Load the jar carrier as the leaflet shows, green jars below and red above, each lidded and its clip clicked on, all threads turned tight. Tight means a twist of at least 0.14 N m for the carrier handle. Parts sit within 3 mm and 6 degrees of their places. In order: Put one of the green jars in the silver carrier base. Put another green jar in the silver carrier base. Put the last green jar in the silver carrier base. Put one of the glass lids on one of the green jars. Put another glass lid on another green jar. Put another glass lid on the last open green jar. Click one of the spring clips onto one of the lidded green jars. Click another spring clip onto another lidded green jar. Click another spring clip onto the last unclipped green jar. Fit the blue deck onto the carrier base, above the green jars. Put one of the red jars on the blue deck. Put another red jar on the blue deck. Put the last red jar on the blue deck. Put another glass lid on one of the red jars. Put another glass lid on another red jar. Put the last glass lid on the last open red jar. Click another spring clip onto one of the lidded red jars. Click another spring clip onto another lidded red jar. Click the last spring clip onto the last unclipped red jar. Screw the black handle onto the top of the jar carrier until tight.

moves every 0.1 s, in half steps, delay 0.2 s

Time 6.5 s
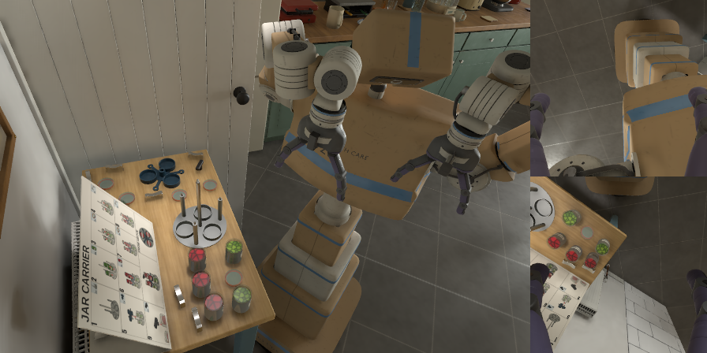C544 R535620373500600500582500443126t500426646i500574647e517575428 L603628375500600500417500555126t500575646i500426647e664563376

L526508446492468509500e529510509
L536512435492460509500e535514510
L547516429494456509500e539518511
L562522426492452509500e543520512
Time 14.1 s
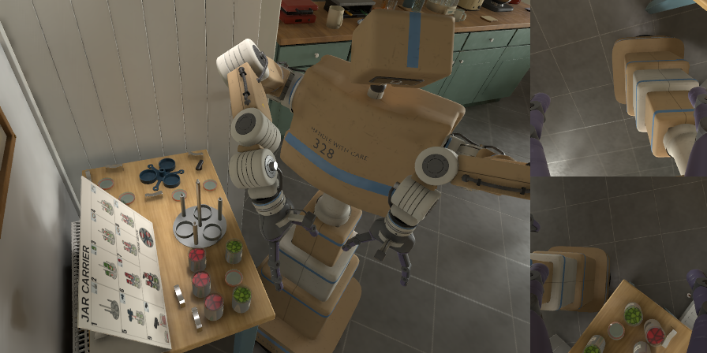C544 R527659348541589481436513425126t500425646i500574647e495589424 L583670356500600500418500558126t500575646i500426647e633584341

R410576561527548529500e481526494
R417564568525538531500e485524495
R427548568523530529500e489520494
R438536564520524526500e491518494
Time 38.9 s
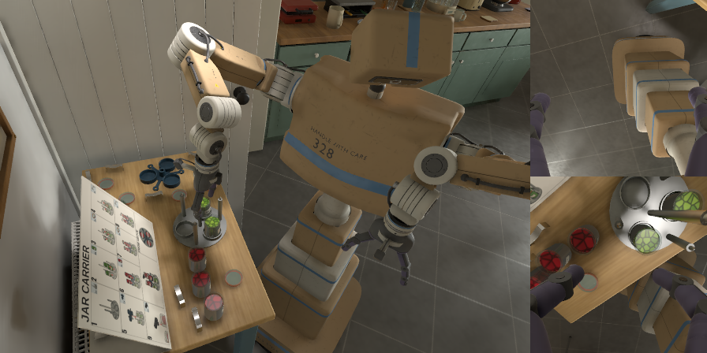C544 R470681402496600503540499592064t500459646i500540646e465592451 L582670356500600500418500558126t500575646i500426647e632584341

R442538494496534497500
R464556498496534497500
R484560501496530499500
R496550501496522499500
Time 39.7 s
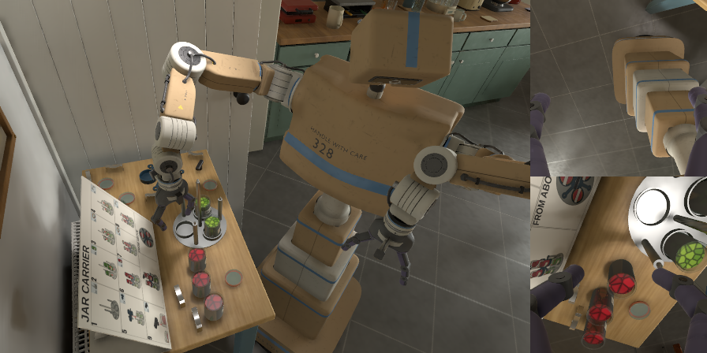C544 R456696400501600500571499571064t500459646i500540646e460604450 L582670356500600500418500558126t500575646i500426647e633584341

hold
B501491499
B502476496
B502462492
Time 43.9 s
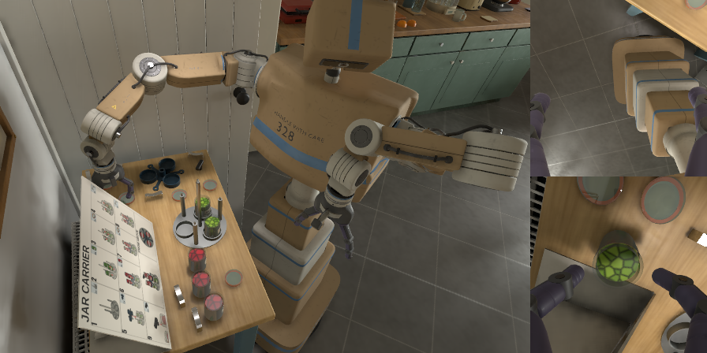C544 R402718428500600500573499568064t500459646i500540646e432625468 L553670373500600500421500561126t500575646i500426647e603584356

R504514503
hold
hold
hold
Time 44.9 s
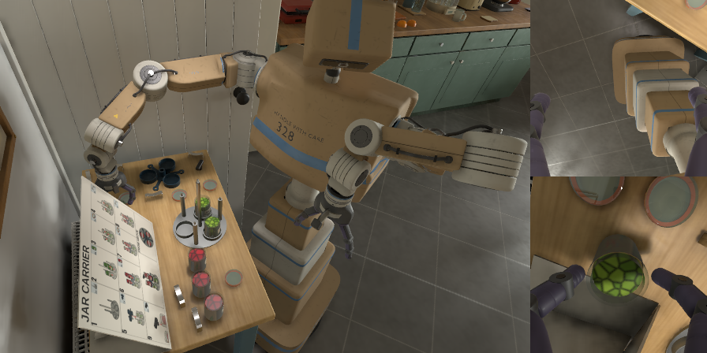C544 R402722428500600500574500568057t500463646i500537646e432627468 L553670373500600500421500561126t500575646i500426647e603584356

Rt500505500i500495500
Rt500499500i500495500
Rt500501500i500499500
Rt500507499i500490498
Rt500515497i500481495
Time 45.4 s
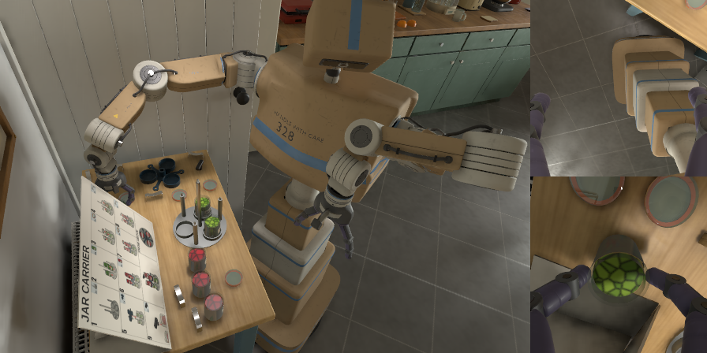C544 R402722428500600500574500568050t500465646i500533647e432627468 L553670373500600500421500561126t500575646i500426647e603584356

Rt500518496i500476493
R506482503i500476493
R509458506t500517496i500475493
R521434510
R540420517500496500500
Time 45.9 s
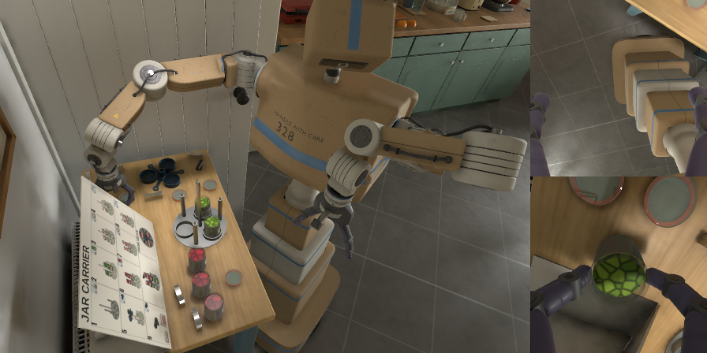C544 R402720429500600500574500568046t500468646i500531646e432625470 L553670373500600500421500561126t500575646i500426647e603584356

R555420524500490500500
R568424527500484500500
R579434524500482498500
R584442517502482498500e502462525
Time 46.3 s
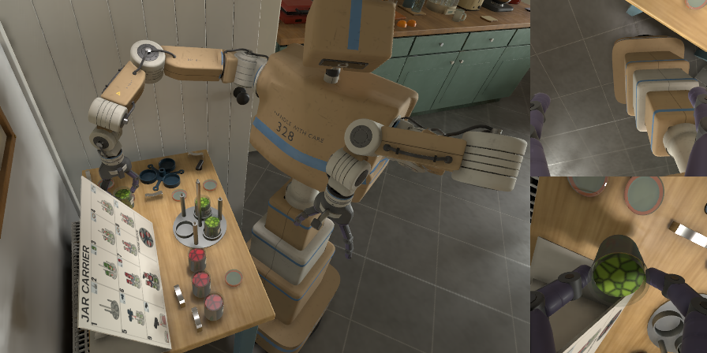C544 R411705432499600499570501571046t500468646i500531646e429614482 L553670373500600500421500561126t500575646i500426647e603584355

R590448508502482498500e509454506
R594452495502482498500e516450489
R595456482502482498500e521454471
R595462470502482498500e525462454
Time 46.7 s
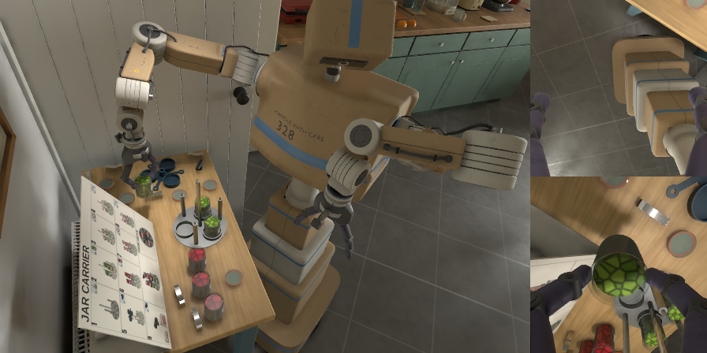C544 R431692434499600499559501581046t500468646i500531646e430604485 L553670373500600500421500561126t500575646i500426647e603584355

R591478459500482498500e525478441
R584500450501482496500e527494428
R570530450500482498500
R550560458500482498500
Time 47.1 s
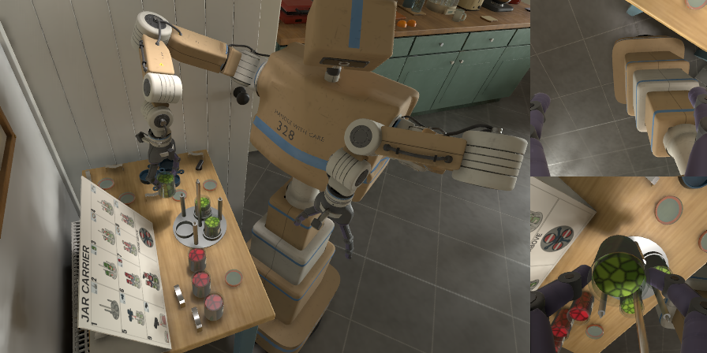C544 R448688428499600500549501587046t500468646i500531646e436599474 L553670373500600500421500561126t500575646i500426647e603584355

R531580473498484498500
R514584490498486500500
R504578501498486500500
R499562504498488500500
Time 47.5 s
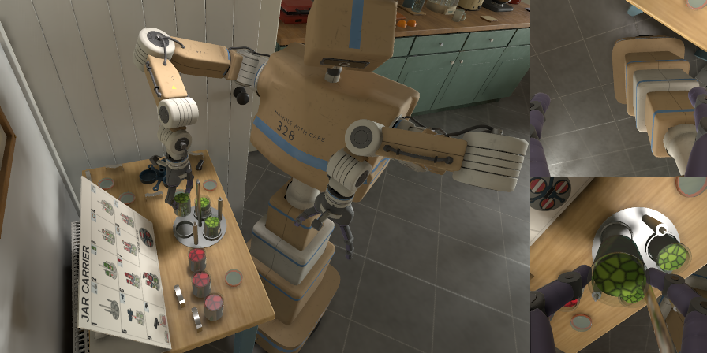C544 R457702419500600500537500593046t500468646i500531646e438608462 L553670372500600500421500561126t500575646i500426647e603584355

R500538502498492502500
R502516502
hold
R500496502500500500500
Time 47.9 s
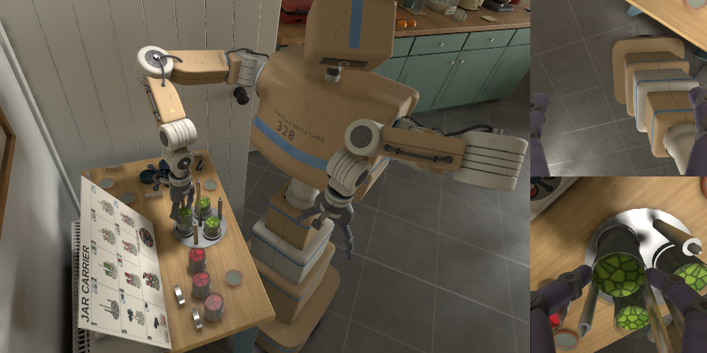C544 R457714419500600500530500595046t500468646i500531646e438615460 L553670373500600500421500561126t500575646i500426647e603584355

hold
hold
R502506502
R500518502
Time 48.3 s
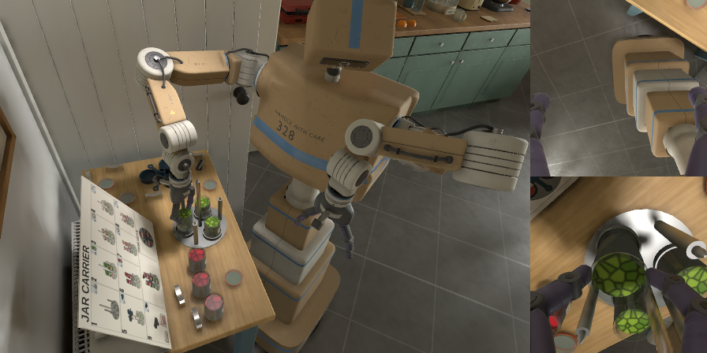C544 R457714419500600500530500595046t500468646i500531646e438615460 L553670372500600500421500561126t500575646i500426647e603584355

R500520502
R502518502
R502516500
R502514502
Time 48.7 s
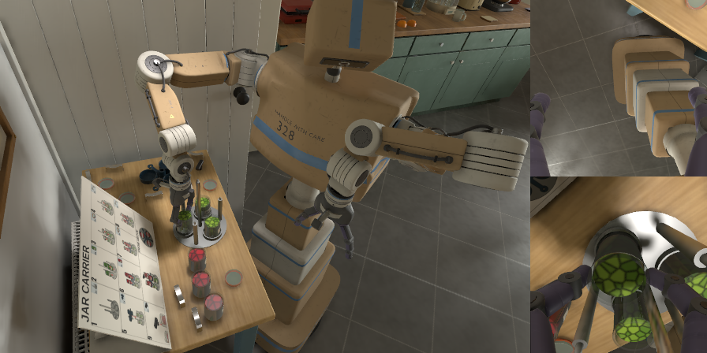C544 R457718419500600500530500595046t500468646i500531646e438618460 L553670372500600500421500561126t500575646i500426647e603584355

R502508502
hold
hold
Rt500513497i500481496
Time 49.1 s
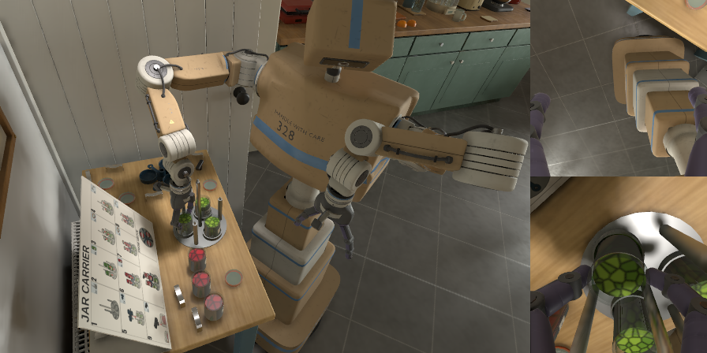C544 R457721419500600500530500595046t500468646i500531646e438620459 L553670373500600500421500561126t500575646i500426647e603584355

Rt500504499i500493499
Rt500499500i500501500
Rt500497500i500503500
Rt500495500i500505500
Rt500492500i500508500
Rt500494500i500506500
R502498502t500497500
R502494502i500501500
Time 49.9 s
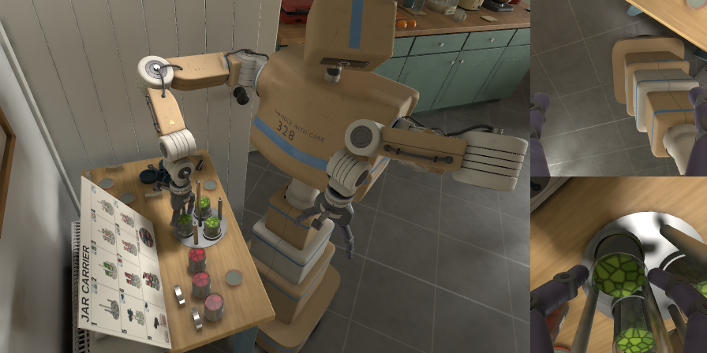C544 R457721419500600500530500595061t500461646i500538646e438620459 L553670372500600500421500561126t500575646i500426647e603584355

R502470502500504500500
R502440502500508500500
R499418506500510500500
R497410516500512500500
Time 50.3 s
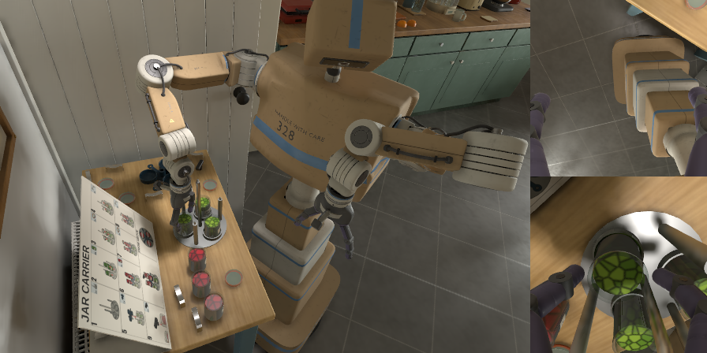C544 R457717419500600500532500595064t500459646i500540646e437616461 L553670372500600500421500561126t500575646i500426647e603584355

R488432547500512500500
R478462577502514500500
R473500595502514498500
R470528596502512498500
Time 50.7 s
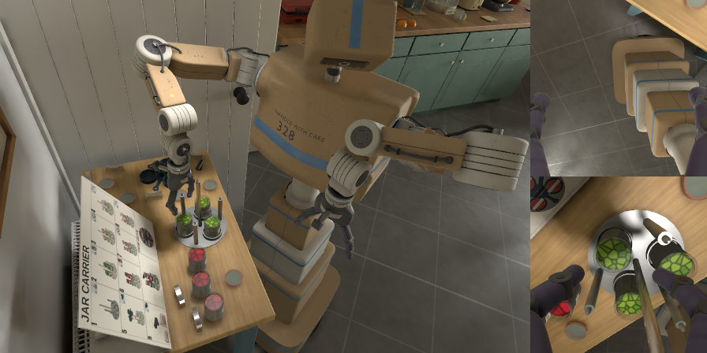C544 R454701428499600499541501591064t500459646i500540646e433608472 L553670372500600500421500561126t500575646i500426647e603584355

R471542594502512500500
R474548589502514500500e481532574
R480558578500512500500
R485562558500508500500e488552553
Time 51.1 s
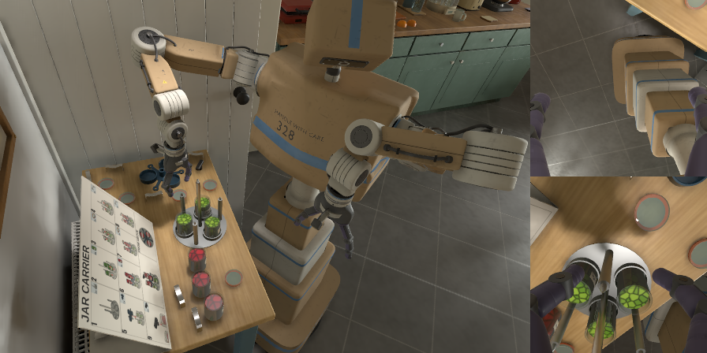C544 R448708446500600500549500587064t500459646i500540646e427614490 L553670373500600500421500561126t500575646i500426647e603584355

R491560537e493550529
R496550520e497540506
R501526506e498522498
R502506502500502502500e501506496
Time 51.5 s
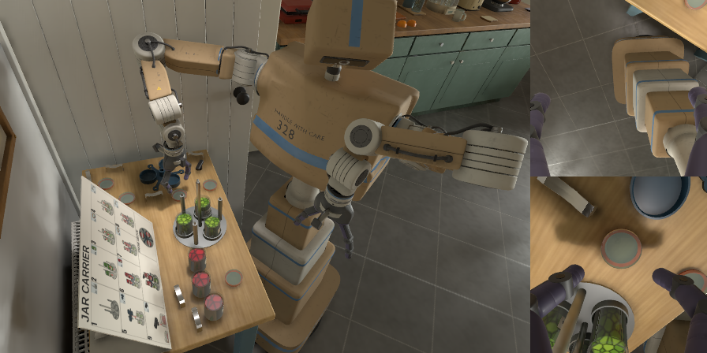C544 R445722457501600500553500585064t500459646i500540646e426624498 L553670373500600500421500561126t500575646i500426647e602584355

hold
R504496501
hold
R502500500
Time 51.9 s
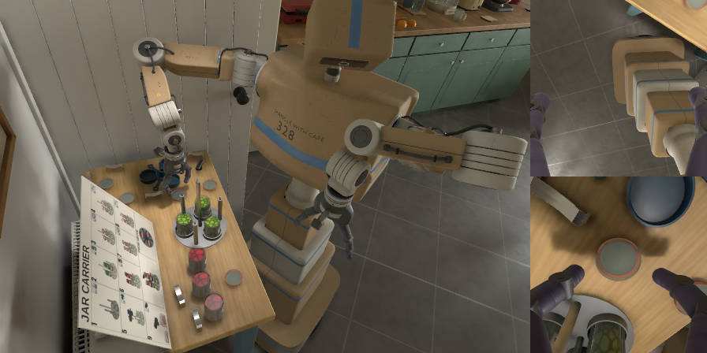C544 R445724457500600500554500584064t500459646i500540646e426625498 L553670373500600500421500561126t500575646i500426647e603584355

R502518498
R504534499500498500500
R506534501
R504526501
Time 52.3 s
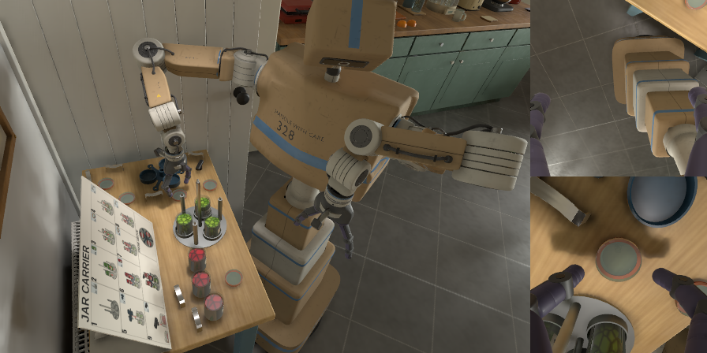C544 R445728457500600500554500584064t500459646i500540646e426627496 L553670373500600500421500561126t500575646i500426647e603584355

R502520500e500522502
R502514500e502522500
R502508502
R502500500
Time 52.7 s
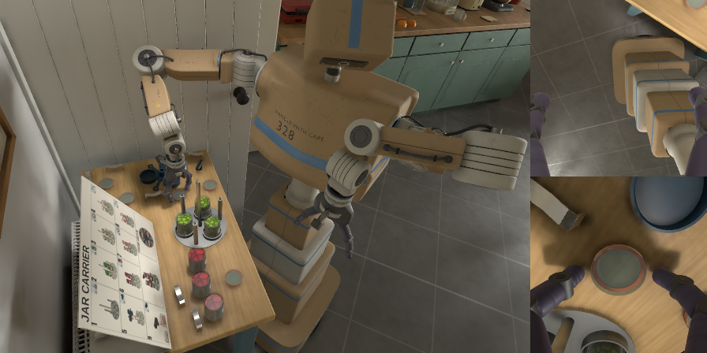C544 R445733457500600500553500585064t500459646i500540646e426631496 L553670373500600500421500561126t500575646i500426647e603584355

hold
hold
Rt500505500i500495500
hold
Rt500505500i500495500
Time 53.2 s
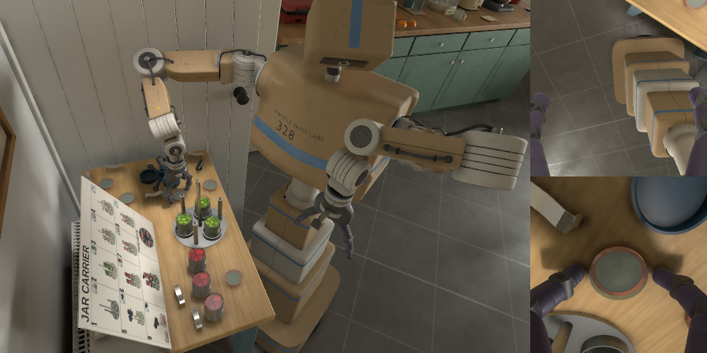C544 R445734457500600500553500585060t500462646i500538646e426632496 L553670373500600500421500561126t500575646i500426647e603584355

Rt500505500i500495500
Rt500505500i500495500
Rt500505500i500495500
Rt500502500i500497500
Rt500505499i500491498
Rt500510498i500484497
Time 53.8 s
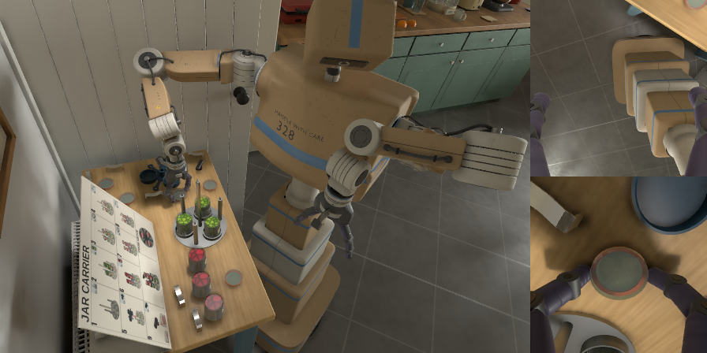C544 R445734457500600500553500585048t500467646i500532646e426632496 L553670373500600500421500561126t500575646i500426647e603584355

Rt500511497i500483496
R502494500t500512497i500482496
R502470500
R504444501
R506422499
R509408496
R517402487
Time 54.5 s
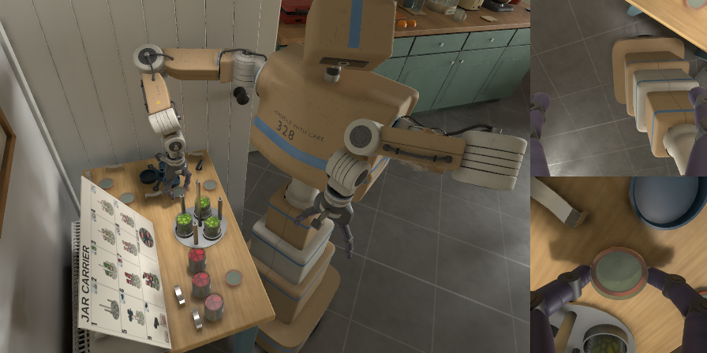C544 R446726457500600500553500585047t500468646i500532646e426626498 L553670373500600500421500561126t500575646i500426647e603584355

R528406479e504438476
R544418467e508430453
R559432456e517436428
R571454446
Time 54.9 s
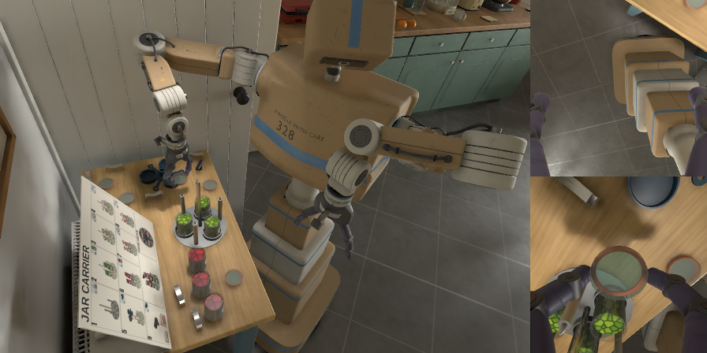C544 R451704452500600499553501585047t500468646i500532646e427614495 L553670373500600500421500561126t500575646i500426647e603584355

R575482442
R565518453
R549546464
R528554481
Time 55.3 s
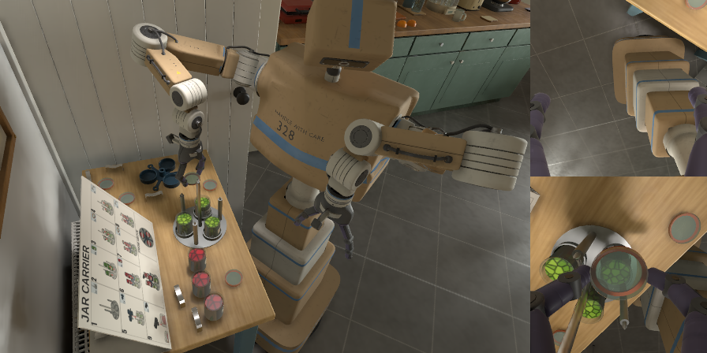C544 R464700442499600500553500585047t500468646i500532646e432609474 L553670372500600500421500561126t500575646i500426647e603584355

R511548494
R504528501
hold
hold
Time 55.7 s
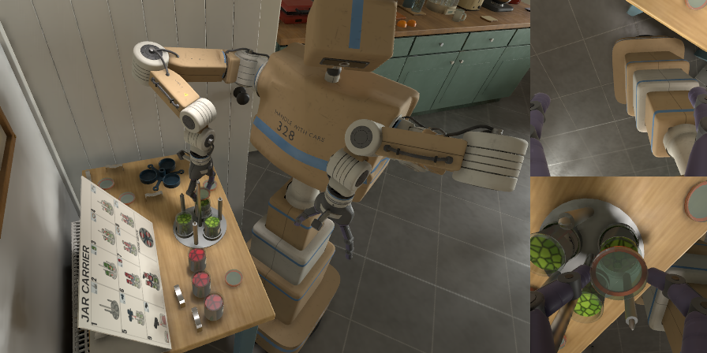C544 R469711438500600501553500585047t500468646i500532646e434616467 L553670372500600500421500561126t500575646i500426647e603584355

hold
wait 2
R500496502
hold
hold
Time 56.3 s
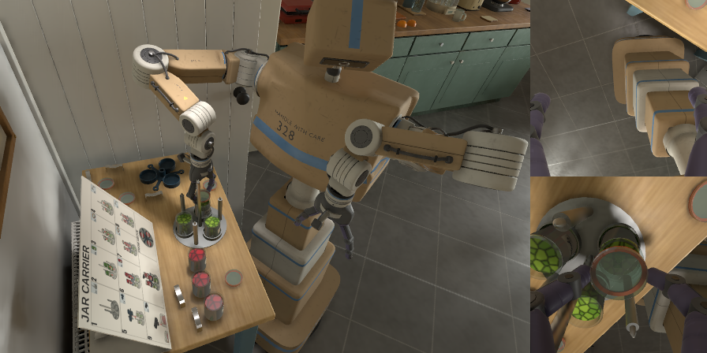C544 R469711438500600500553500585047t500468646i500532646e433616468 L553670372500600500421500561126t500575646i500426647e603584355

hold
R502514502
R502528502
R500526500
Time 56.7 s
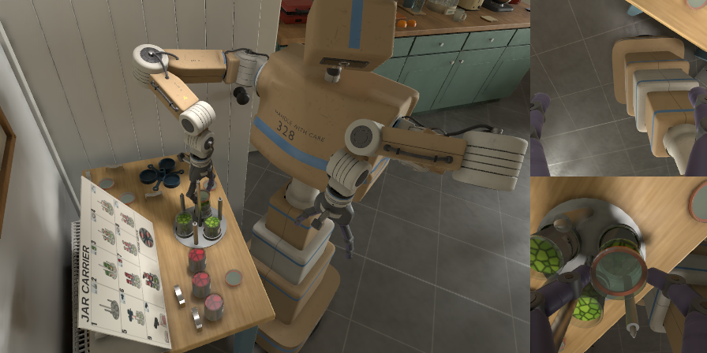C544 R469712438500600500553500585047t500468646i500532646e433617468 L553670373500600500421500561126t500575646i500426647e603584355

R502516500
R502506502
R502500502
hold
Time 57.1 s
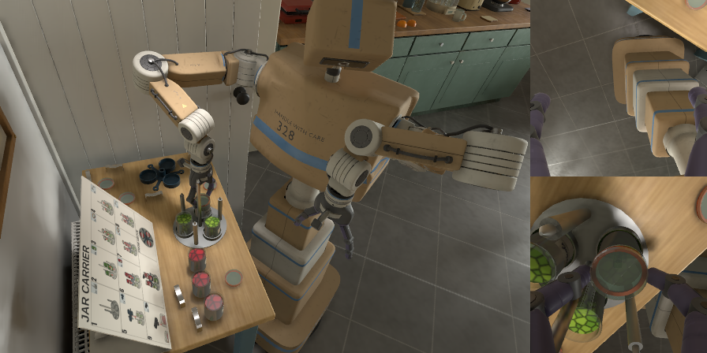C544 R469717438500600500553500585047t500468646i500532646e433621467 L553670372500600500421500561126t500575646i500426647e603584355

R502498500
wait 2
Rt500506499i500491499
Rt500499500i500499500
Rt500498500i500502500
Rt500496500i500504500
Rt500493500i500507500
Ri500507500
R502498502i500504500
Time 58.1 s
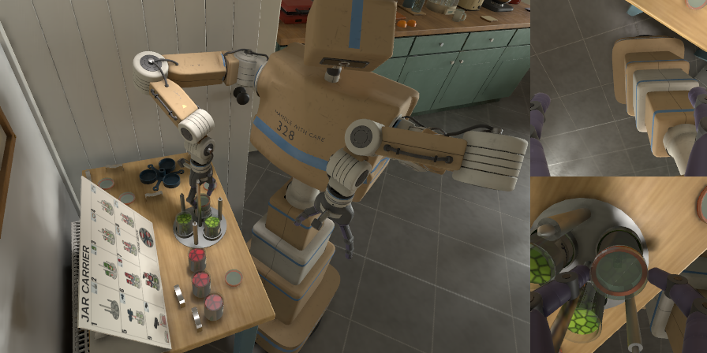C544 R469717438500600500553500585059t500462646i500538647e433621467 L553670372500600500421500561126t500575646i500426647e603584355

hold
R502484502
R500456502e498464510
R487434506e498448524
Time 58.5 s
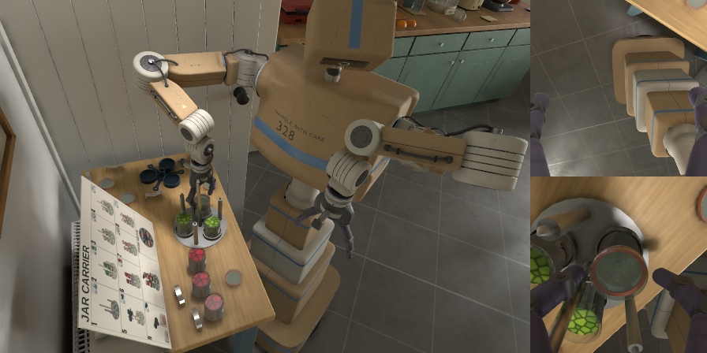C544 R469714438500600500553500585064t500459646i500540647e433620467 L553670372500600500421500561126t500575646i500426647e603584355

R467422512e492444547
R446432519502498502500e489452559
R424454525503496505500e491460563
R408480528505496505500e491478559
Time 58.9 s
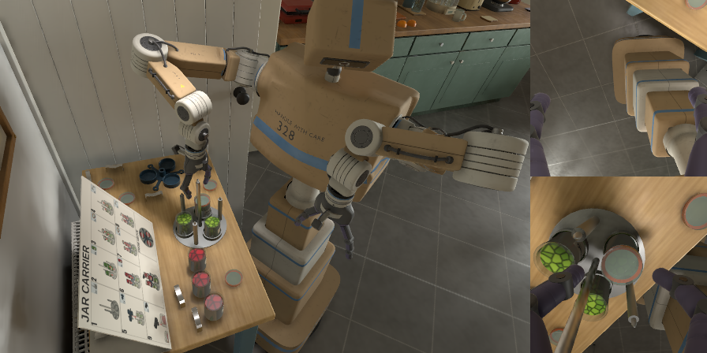C544 R462701440499600500553501585064t500459646i500540647e432609476 L553670373500600500421500561126t500575646i500426647e603584355

R404500527505496505500
R408514528503496507500
R408522528503496509500
R408528528503496509500
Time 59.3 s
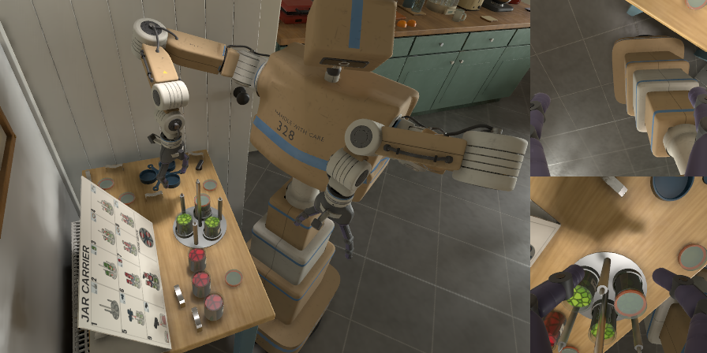C544 R439701447496600503550500587064t500459646i500540647e429608490 L553670373500600500421500561126t500575646i500426647e603584355

R410530528503496507500
R407532530503496509500
R410532528503496509500
R408532528504496509500
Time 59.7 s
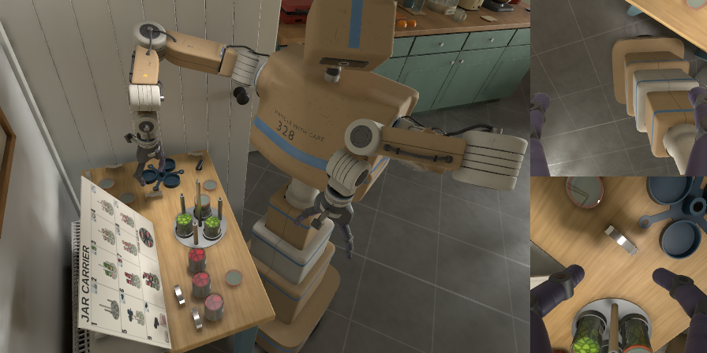C544 R421707452492600504548500588064t500459646i500540647e427613496 L553670373500600500421500561126t500575646i500426647e603584355

R408530528503496509500
R408530526503496509500e496534499
R410530526503496509500e496540489
R412530527503496509500e497538481
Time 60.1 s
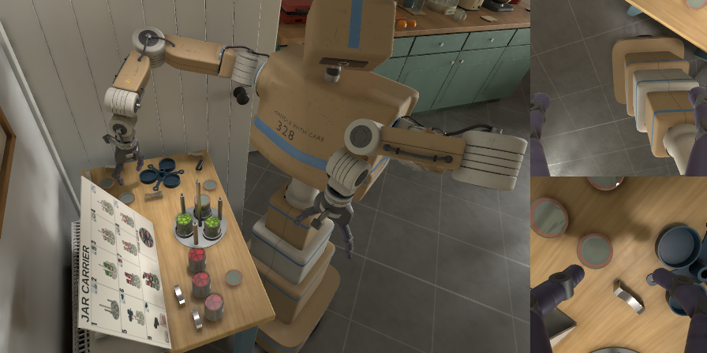C544 R400714458488599507545500589064t500459646i500540647e426618497 L553670373500600500421500561126t500575646i500426647e603584355

R416528526503498509500e499534471
R429528522503498509500
R447526515501496508500
R468518508
